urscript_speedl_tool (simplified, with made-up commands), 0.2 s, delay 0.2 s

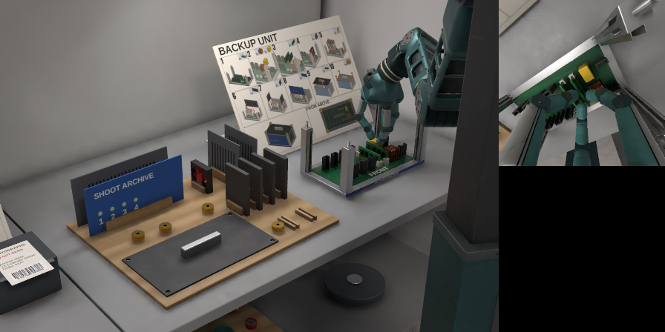R 302 741 1575, 0 100 3, 92 1 -39, 15, tips 0 -15 152, 14 8 152, -14 8 153. Base. Camera 816, 0 46 89, 100 1 0

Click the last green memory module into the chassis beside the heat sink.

speedl(in_tool([0.002, -0.002, -0.001, 0.00, 0.00, 0.00]), a=5)
rq_move(252)
set_thumb([0.000, 0.000, 0.000])
set_index([-0.007, -0.005, -0.005])
set_middle([0.011, -0.008, -0.003])
set_base([0.000, 0.000, 0.00])
